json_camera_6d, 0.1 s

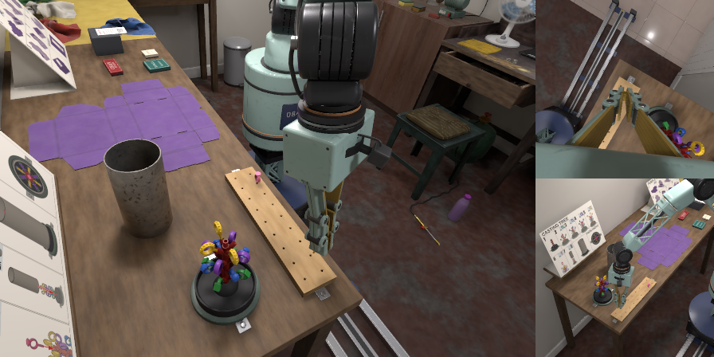R 97 111 579, 5 81 59, -63 48 -61, 6. Base. Camera 579, 8 -74 -67
{"arm": {"position": [0.097, 0.111, 0.579], "rotation": [0.776, 0.341, -0.530, -0.629, 0.482, -0.610], "gripper": 0.006}, "base": [0.000, 0.000, 0.000]}

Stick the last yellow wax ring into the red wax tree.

{"arm": {"position": [0.089, 0.104, 0.573], "rotation": [0.862, 0.329, -0.387, -0.508, 0.549, -0.664], "gripper": 0.000}, "base": [0.000, 0.000, 0.000]}
